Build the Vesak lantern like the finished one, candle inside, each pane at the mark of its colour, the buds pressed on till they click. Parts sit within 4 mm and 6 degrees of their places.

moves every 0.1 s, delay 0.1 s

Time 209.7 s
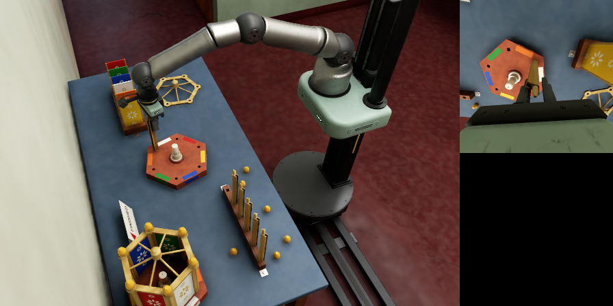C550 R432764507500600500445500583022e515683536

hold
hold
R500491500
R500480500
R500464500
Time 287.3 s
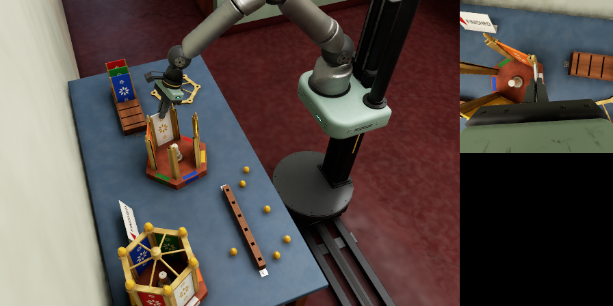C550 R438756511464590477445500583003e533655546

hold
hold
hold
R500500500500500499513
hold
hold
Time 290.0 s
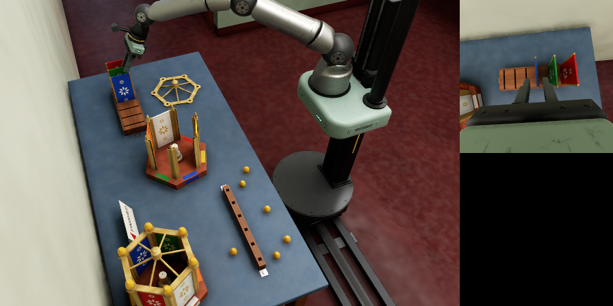C550 R398753575455587480464503593026e512683575

hold
hold
hold
R497506498500501501500
R493513497
R490520495499500500500
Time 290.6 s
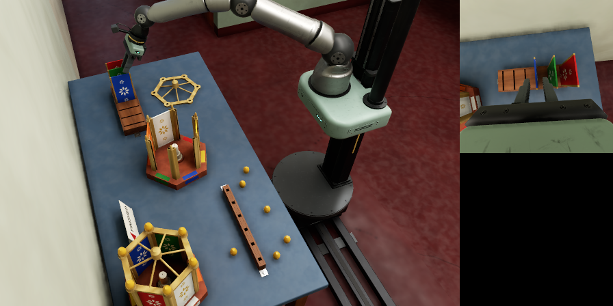C550 R396756574454586481465502594026e511685575

R489522495
R491518496
R494512497
hold
hold
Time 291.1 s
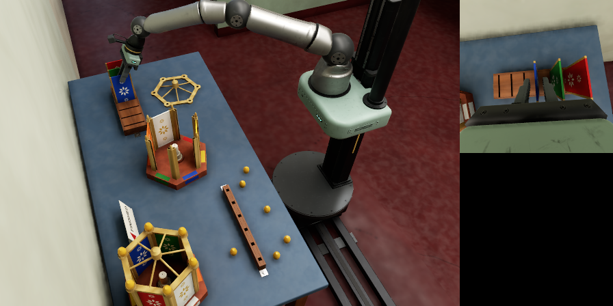C550 R392764572454586480465503594026e507694574

R500499500500500500474
hold
hold
hold
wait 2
R500491500
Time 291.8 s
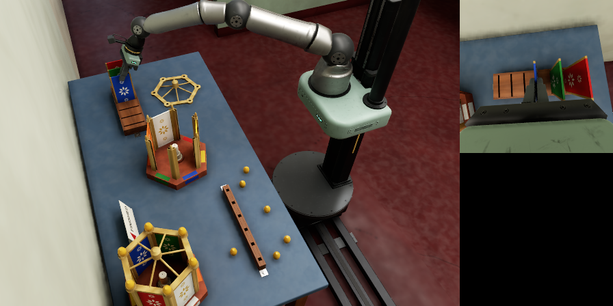C550 R392764572454586480465503594003e507694574

R500480500
R500462500
R500449498
R504441491500499500500
R508441483501498500500
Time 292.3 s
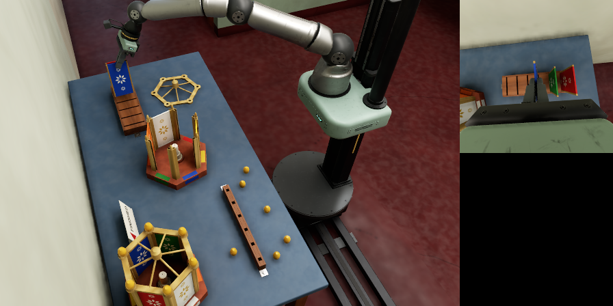C550 R393742571454586480465503593003e510687573

R515445472501498500500
R522454462500497500500
R528463455500497500500
R531472451500497500500
R534479448500497500500e531461474
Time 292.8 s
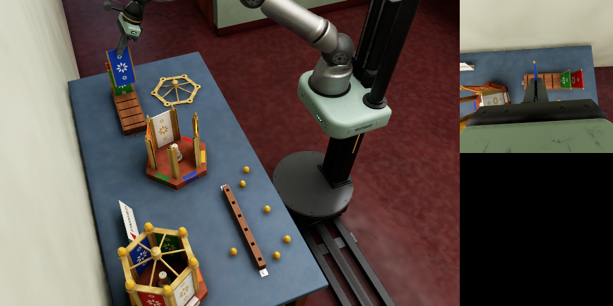C550 R403719552454586478460502592003e519669565

R535483448501497499500
R536487448501496499500
R537489448500496500500
R539490448500496500500
R539490448501496500500
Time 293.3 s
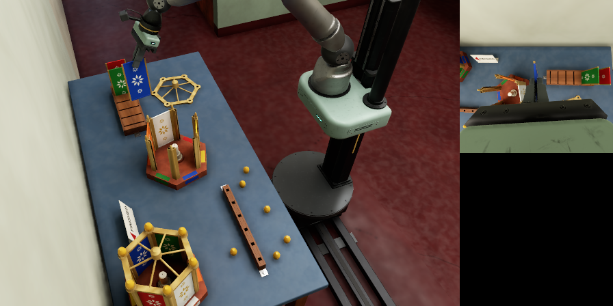C550 R426710520456586476454501589003e540648551

R539491448501496500500
R540492449500497500500
R541493450500497500500
R541494450500496500500
R541497452500496500500
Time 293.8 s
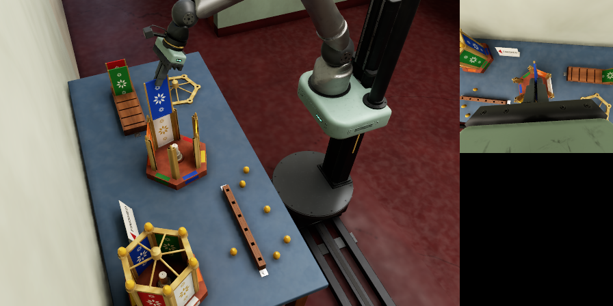C550 R448706491457586473448500585003e555640543

R538503457500497500500
R529512469
R518521482500499499500
R508522492
R502517497
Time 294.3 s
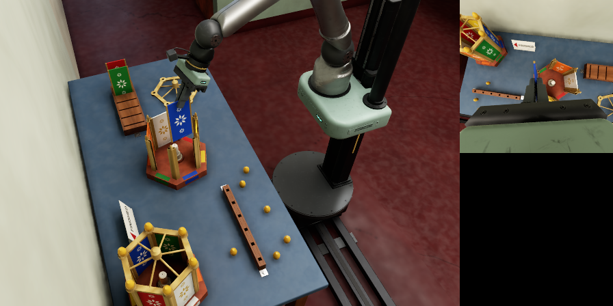C550 R461713476458586472445500584003e560639538

R500509500
hold
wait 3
R500501501
R500503501501500500500
R500505501
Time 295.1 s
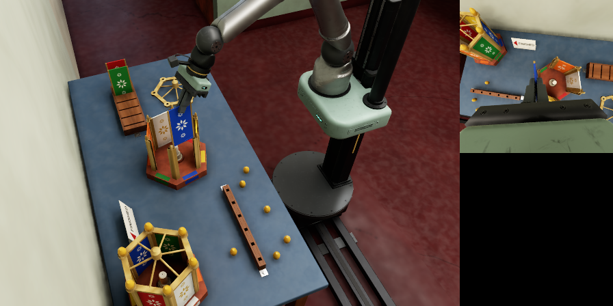C550 R461716477458587472445500584003e560639538

R500506500
R500505500
R500505500
R500505500
R500505500
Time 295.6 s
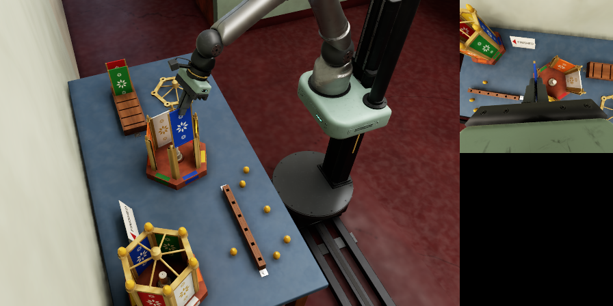C550 R461719477458587473445500584003e559640538

R500504500
hold
hold
hold
R500509500
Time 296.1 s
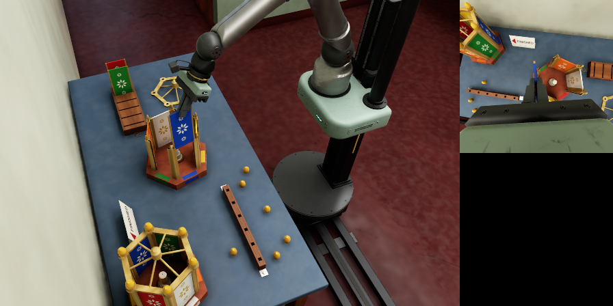C550 R461720477458587473445500584003e559640537

R500520500
R499534500
R500545500
R500551500
R500550500
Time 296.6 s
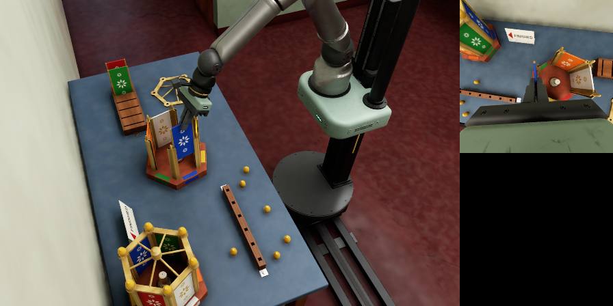C550 R461740477458587473445500584003e553644534

R500542500
R500533500
R501523500
R500515500
R500507500
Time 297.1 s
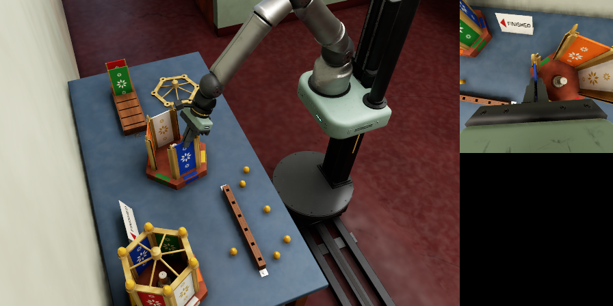C550 R461756477458587473445500584003e547649530

hold
hold
R500500500500500500513
hold
hold
hold
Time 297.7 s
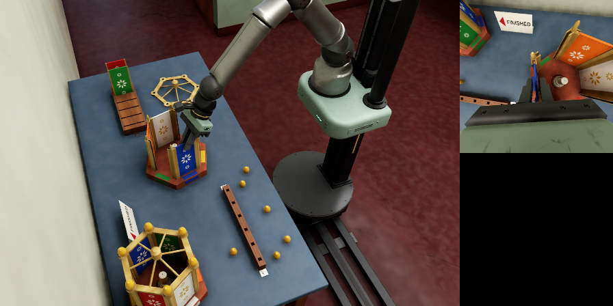C550 R461757477458587473445500584016e546650530

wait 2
R500491500
R499481501
R496472506
R491468513500501500510
R480473527500502501500
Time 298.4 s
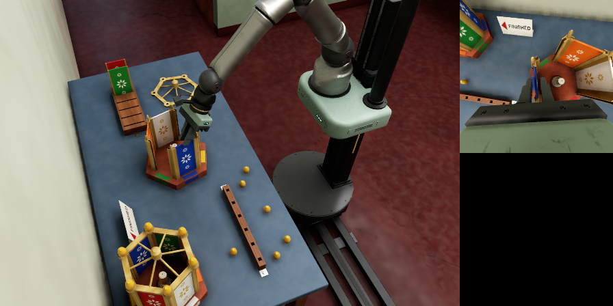C550 R460750478458587473445500584016e548647532

R470482540499502501500
R464492548499502500500
R463498552499503500500
R463503552499503501500
R465505553499503501500
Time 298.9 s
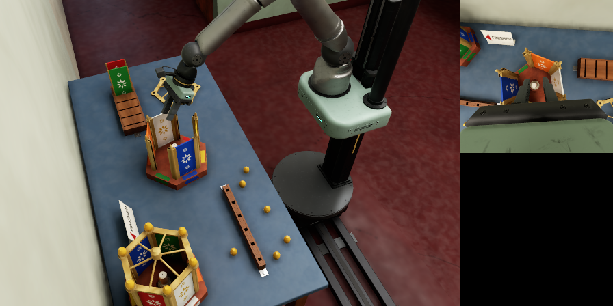C550 R443742503456586474449500586026e541648549

R466506553500504501500
R465506553500504501500
R466507553499504501500
R467507555499504501500
R468506554499504501500
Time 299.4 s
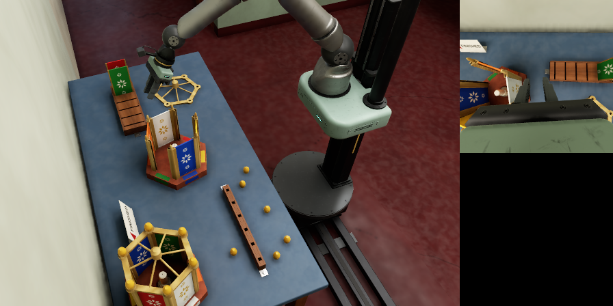C550 R424745533453585476456501590026e530656563

R468507554499504501500
R468507556499503501500
R469507556499503501500
R470506555499503501500
R471506554499503501500
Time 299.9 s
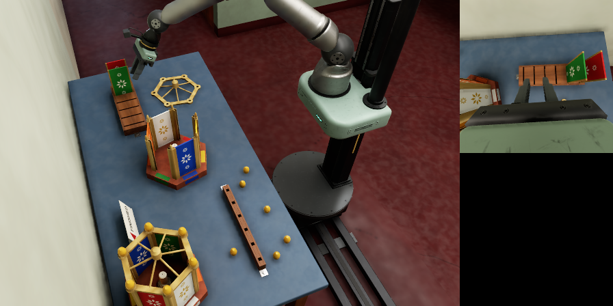C550 R406749564450584477461502592026e519670578

R474506549499503501500
R479505541
R486504528500501501500
R491503516500501501500
R496502507
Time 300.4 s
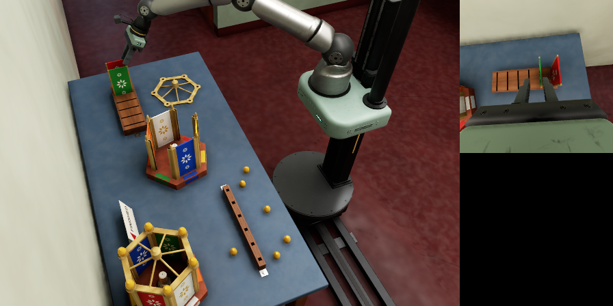C550 R395751585449583478464503593026e513684585

hold
R500500500
hold
hold
hold
R496506498
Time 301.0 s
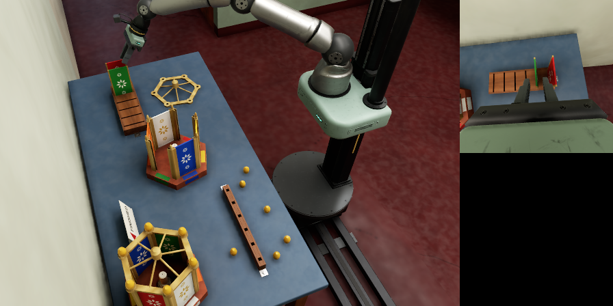C550 R394752587448583478465503594026e513686586

R492513496
R488520494
R487521493
R489518494
R493511497
